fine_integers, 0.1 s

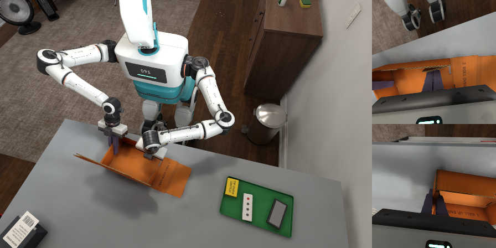R 499 -77 29, 49 -4 -87, 9 100 0, 9. L 473 115 19, -3 -20 -98, 9 98 -20, 0. Base. Camera 731 399 934, -46 -17 -87, -29 96 -3
49891,-7695,2877,1124,26209,-282,881,47324,11482,1865,-1412,-30966,3162,0,0,0,0

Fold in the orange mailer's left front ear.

49917,-7689,2757,1160,26220,-286,0,48044,11844,5124,-1401,-30947,3269,500,3,-8,-4
